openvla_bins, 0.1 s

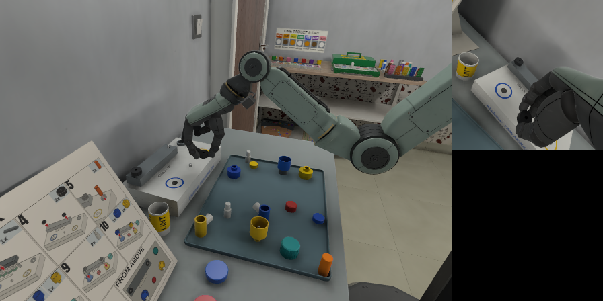R -61 2 742, -3 87 48, -100 -6 5, 19, tips 20 36 149, 31 74 150, 9 74 150, -14 52 67. Base. Camera 1291, 4 -87 -49

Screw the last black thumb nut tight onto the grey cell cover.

114 121 136 129 119 124 9 128 128 128 128 128 128 128 128 128 128 128 128 128 128 128
